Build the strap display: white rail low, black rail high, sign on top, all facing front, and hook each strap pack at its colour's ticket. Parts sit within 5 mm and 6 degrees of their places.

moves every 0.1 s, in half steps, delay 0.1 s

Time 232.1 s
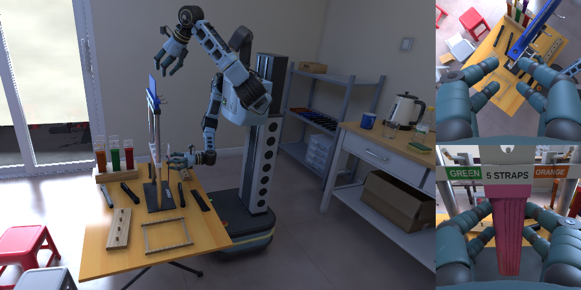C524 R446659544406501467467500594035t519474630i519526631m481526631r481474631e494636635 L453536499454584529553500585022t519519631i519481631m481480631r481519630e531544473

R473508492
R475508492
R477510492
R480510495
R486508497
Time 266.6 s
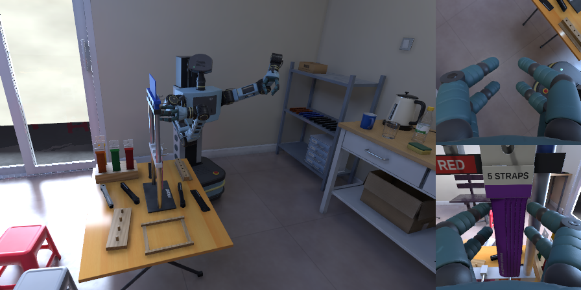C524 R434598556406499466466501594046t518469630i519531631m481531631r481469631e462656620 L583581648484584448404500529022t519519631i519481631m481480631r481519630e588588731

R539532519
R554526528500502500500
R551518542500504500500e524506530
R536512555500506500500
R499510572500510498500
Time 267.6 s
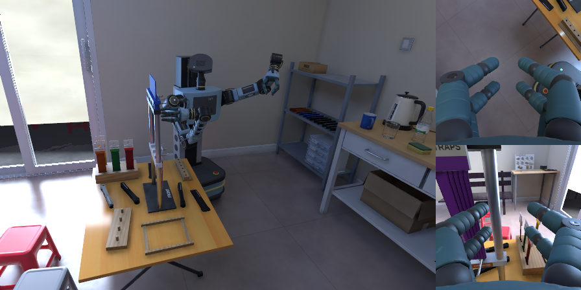C524 R432605576404500473473501596047t518468630i519531631m481531631r481468631e462664631 L583581648484584448404500529022t519519631i519481631m481480631r481519630e588588731

R357510564
R352508553500512498500
R349508541
R345510529498506498500
R344512517498502496500
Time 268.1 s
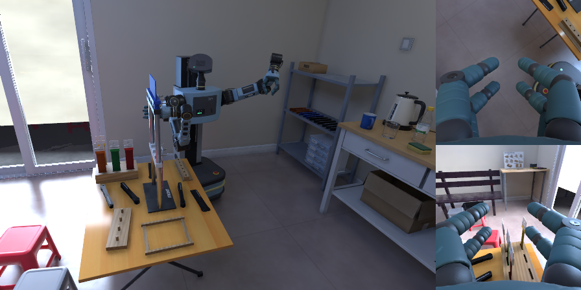C524 R402607587402501480480501598047t518468630i519531631m481531631r481468631e449673635 L583581648484584448404500529022t519519631i519481631m481480631r481519630e588588731

R343514504500498496500
R344516494500492496500
R344516488500488496500
R345520484500482496500
R347522485500478494500
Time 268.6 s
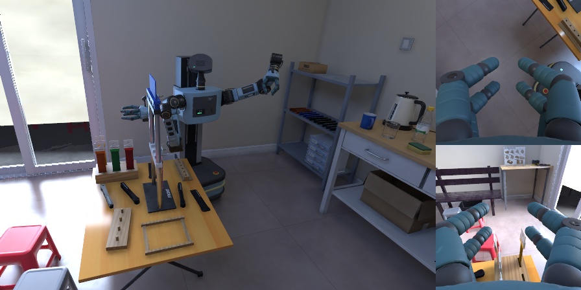C524 R376610586403504477477501597047t518468630i519532631m481532631r481468631e442675634 L583581648484584448404500529022t519519631i519481631m481480631r481519630e588588731

R348526491500472494500
R354530499500468494500e434508501
R363532510500464496500e427512515
R376532521500462498500e420514528
R389532530500460498500e423516542
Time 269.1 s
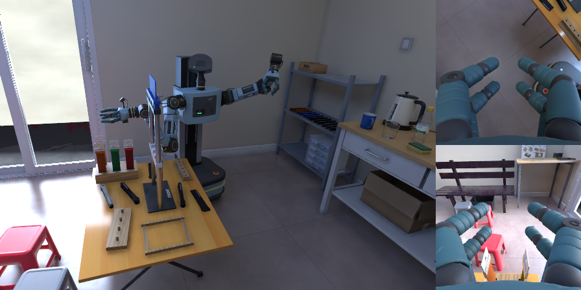C524 R346617584410509457457501590047t518468630i519532631m481532631r481468631e428676634 L583581648484584448404500529022t519519631i519481631m481480631r481519630e588589731

R403532537500458500500
R415536542500456500500
R423538544500456500500
R432542545500454500500
R440546546500454502500
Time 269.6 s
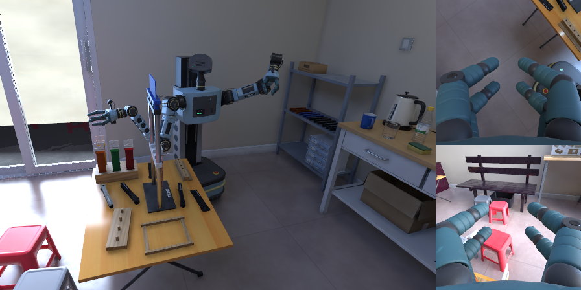C524 R330625590426510434433501575047t518468630i519532631m481532631r481468631e415679646 L583581648484584448404500529022t519519631i519481631m481480631r481519630e588588731

R450550546498450502500
R461554545496450502500
R471558542496448502500
R479562537496448502500
R490566533494448504500
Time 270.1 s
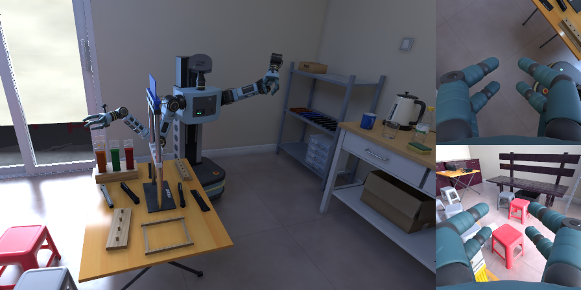C524 R323636597451508413413500549047t518468630i519532631m481532631r481468631e407679663 L583581648484584448404500529022t519519631i519481631m481480631r481519630e588588731

R496568530494448504500
R504570524492446503500
R508572521492446501500
R515574517492446501500
R519576515492446501500
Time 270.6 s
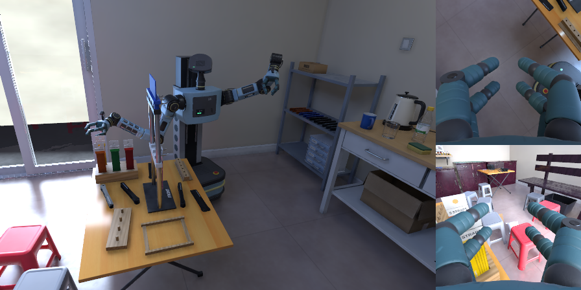C524 R324648601481504402402500519047t518468630i519532631m481532631r481468631e403678668 L583581648484584448404500529022t519519631i519481631m481480631r481519630e588588731

R521576514492448501500
R525578512492448499500
R527578510492448499500
R527578508494448500500
R525568508494454500500
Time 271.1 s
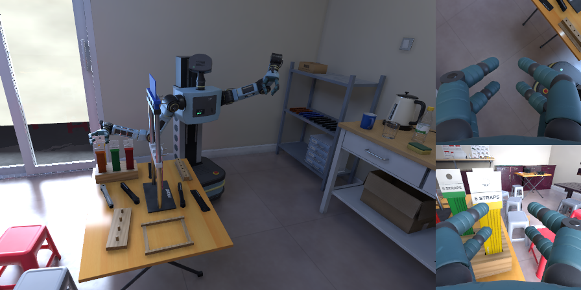C524 R329663603515499401401499485047t518468630i519532631m481532631r481468631e397674669 L583581648484584448404500529022t519519631i519481631m481480631r481519630e588588731

R521556508496462500500
R516536505498474498500
hold
hold
R502502502500498500500
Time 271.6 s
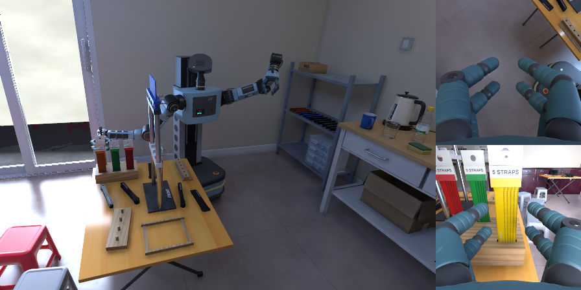C524 R333672604535496406406500465047t518468630i519532631m481532631r481468631e389670668 L583581648484584448404500529022t519519631i519481631m481480631r481519630e588588731

hold
hold
R507500484t500497500i500503500m500503500r500497500
R514498467
R522498451
R524498446502500500500t500499501
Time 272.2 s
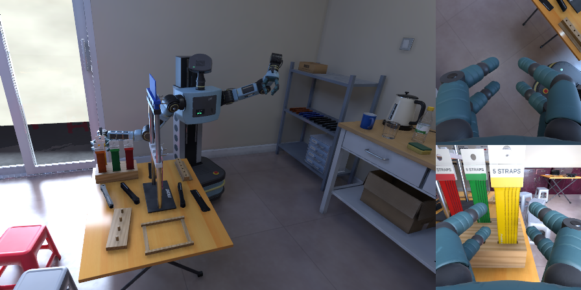C524 R335672602536496407407499464051t518466630i519534631m481534631r481466631e389670668 L583581648484584448404500529022t519519631i519481631m481480631r481519630e588588731

R524498446
R522498447
R517498461
hold
hold
